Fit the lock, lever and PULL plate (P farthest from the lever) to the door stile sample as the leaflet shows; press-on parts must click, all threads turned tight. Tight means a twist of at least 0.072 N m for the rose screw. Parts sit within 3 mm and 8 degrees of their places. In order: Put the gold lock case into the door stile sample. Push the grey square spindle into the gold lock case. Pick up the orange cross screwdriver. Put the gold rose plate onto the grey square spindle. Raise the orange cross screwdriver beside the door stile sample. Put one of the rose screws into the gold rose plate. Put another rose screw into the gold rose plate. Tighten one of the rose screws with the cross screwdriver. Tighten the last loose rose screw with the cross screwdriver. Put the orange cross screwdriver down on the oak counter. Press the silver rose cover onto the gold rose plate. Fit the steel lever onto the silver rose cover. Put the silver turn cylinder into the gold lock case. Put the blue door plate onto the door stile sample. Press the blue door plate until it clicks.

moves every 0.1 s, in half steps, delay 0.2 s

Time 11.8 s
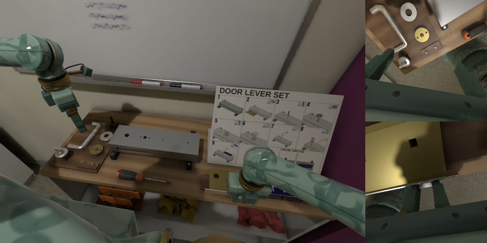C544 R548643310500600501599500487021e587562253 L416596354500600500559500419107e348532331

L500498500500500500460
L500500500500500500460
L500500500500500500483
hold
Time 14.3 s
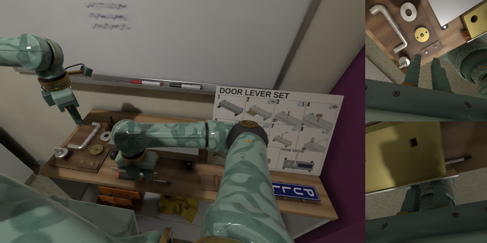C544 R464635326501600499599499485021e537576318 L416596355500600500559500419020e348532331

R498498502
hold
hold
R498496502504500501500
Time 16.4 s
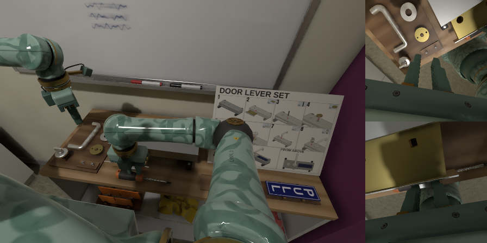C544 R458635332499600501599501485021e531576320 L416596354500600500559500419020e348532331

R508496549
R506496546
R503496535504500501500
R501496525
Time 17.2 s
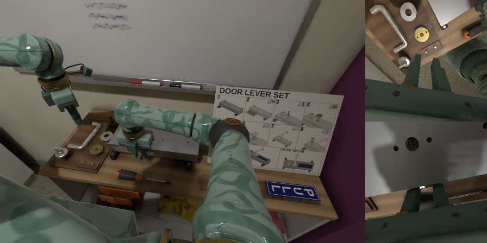C544 R460635348499600501599501484021e529577320 L416596354500600500559500419020e348532331

R502496502 L500500500
hold
hold
R500498500502500500500
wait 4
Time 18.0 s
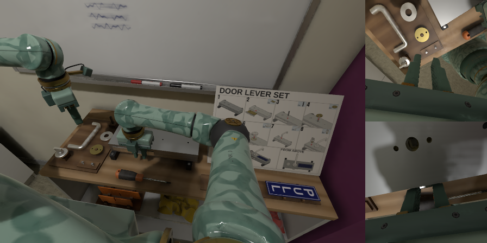C544 R460635348499600501599501484021e529577320 L416596354500600500559500419020e348532331

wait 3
R500498500500500500516
hold
R500500498
hold
R499498494 L502502502502498500500
R498488481502498500500 L502514521504488499500
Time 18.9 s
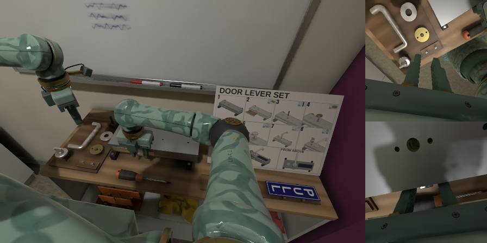C544 R460635348499600500599501485037e529577320 L416596355500600500559500419020e348532331

R498480469502492500500 L505530544505474497500
R498482469500474500500 L507546571507460495500
R499488477500454500500 L509560590509448494500
R497492483502444500500 L509568602512442492500
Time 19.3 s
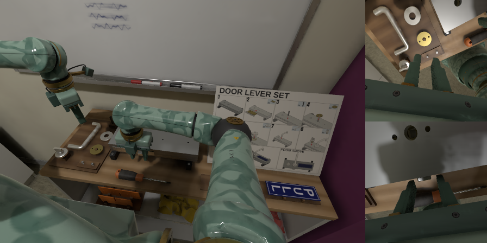C544 R460633344499600501599501487037e531575320 L416599359501600502566501425020e349534332

R499492484502440500503 L510570606514440493500
R499492484502438500500 L509566602514442493500
R499494484502438500500e506516493 L509562594513448495500
R499494485502440500500e504520493 L506550567509466496500
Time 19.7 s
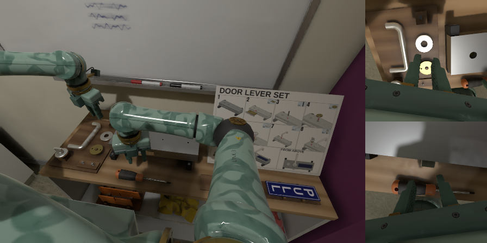C544 R460631340498600502597501524040e532576320 L419613380503600509590501457020e357542338

R499494485502438500500 L503538542507484497500
R499494484502438500500 L500518520504494499500
R499494484502438500500
R499494484502440500500
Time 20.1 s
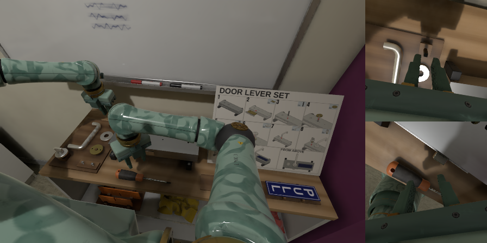C544 R459630337496600503572501569040e533579318 L420625395502599516598500482020e366550342

R499496484502440500500
R499500484502444500500e502518490
R499508484502452500500
R499522484500470500500
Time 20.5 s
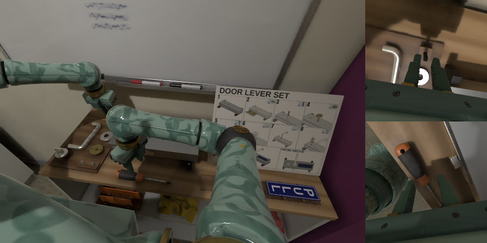C544 R459629334495600502540500592040e534581317 L420625395502599516598500482020e366550342

R501530484500486500500
R500522490
hold
hold
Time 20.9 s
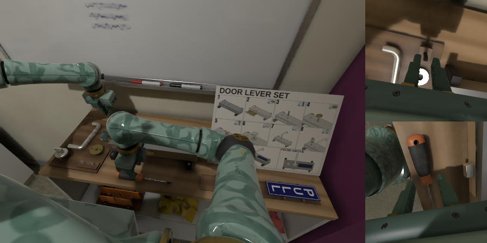C544 R459633331495600502517499599040e534586315 L420625395502599516598500482020e366550342

R500498498500500500500
hold
R500502500
R500514500
R502528498 L500502498
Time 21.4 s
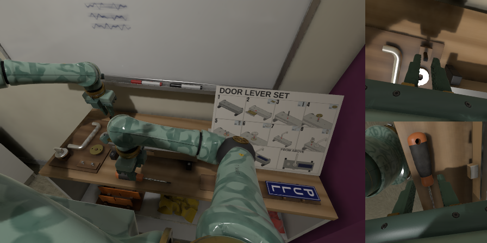C544 R459634330495600502516499599040e534586314 L420625395502599516598501482020e366550342

R503532497502500500500 L500516498498498500500
R502530498 L500530498496496499500
R500528500 L498536498496496499500
R500524500 L500530500
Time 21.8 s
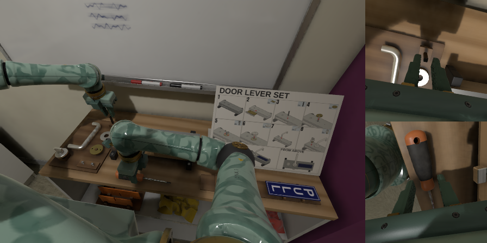C544 R460640330494600502517499599040e534590312 L420627395502599515599500483020e366551342

R500514498 L500518498
hold
hold
R500500498500500500460 L500498500500500500480
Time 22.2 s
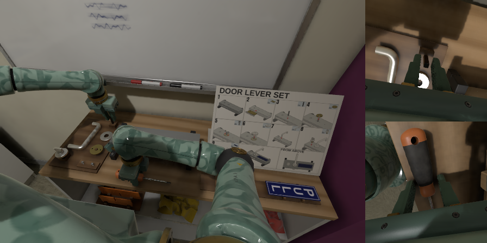C544 R460644330494600503517498599040e534593311 L420633395503599514599500485020e367554343

hold
hold
R498498500
hold
